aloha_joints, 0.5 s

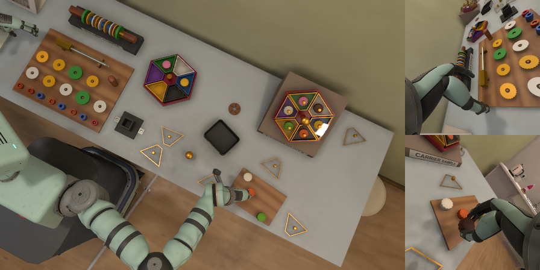R joints 92 128 -107 108 78 -61 102, 349 -663 82, 1 0 -100, 34 -94 0, 30, tips 13 17 104, 20 59 105, 6 60 105. L joints 49 91 -25 103 135 -75 -13, 510 335 148, 0 0 -100, -55 84 0, 68, tips 13 1 104, 20 -79 105, 6 -80 105. Torso joints 151. Base. Camera 304 -505 1279, 15 5 -99, 46 -89 2
[0.847, 1.593, -0.443, 1.805, 2.355, -1.310, -0.223, 0.84, 0.013, 0.001, 0.104, 0.020, -0.079, 0.105, 0.006, -0.080, 0.105, 1.614, 2.241, -1.873, 1.877, 1.360, -1.061, 1.788, 0.37, 0.013, 0.017, 0.104, 0.020, 0.059, 0.105, 0.006, 0.060, 0.105, 0.151, 0.000, 0.000, 0.000]

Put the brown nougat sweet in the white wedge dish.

[0.848, 1.592, -0.443, 1.804, 2.355, -1.310, -0.222, 0.84, 0.013, 0.000, 0.104, 0.020, -0.079, 0.105, 0.006, -0.080, 0.105, 1.628, 2.108, -1.668, 2.017, 1.453, -1.288, 1.873, 0.18, 0.014, 0.024, 0.104, 0.020, 0.057, 0.104, 0.005, 0.055, 0.104, 0.151, 0.000, 0.000, 0.000]
